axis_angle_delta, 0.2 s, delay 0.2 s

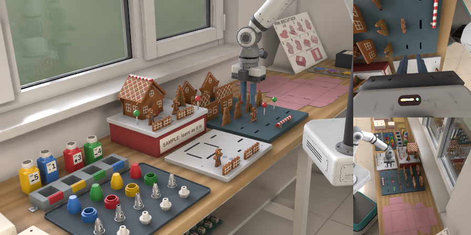R 276 372 135, -1 0 -100, -69 -72 1, 24. Base. Camera -1150 702 639, 93 -5 -36, -7 -100 -4

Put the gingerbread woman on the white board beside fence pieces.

position: 6.5 -3.6 -2.7; rotation: -0.45 -0.89 -0.04 0.4
base: 0.0 0.0 0.0
